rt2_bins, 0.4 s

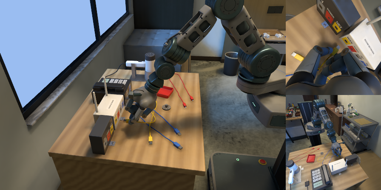R 677 209 58, 49 14 -86, 14 -99 -7, 10, tips 0 -15 159, -16 0 127, 0 14 157, 23 0 96. Camera 493 912 638, 16 -83 -54, -99 -17 -3

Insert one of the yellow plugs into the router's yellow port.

0 140 127 124 129 128 112 255 128 128 128 128 128 128 128 128 128 128 128 128
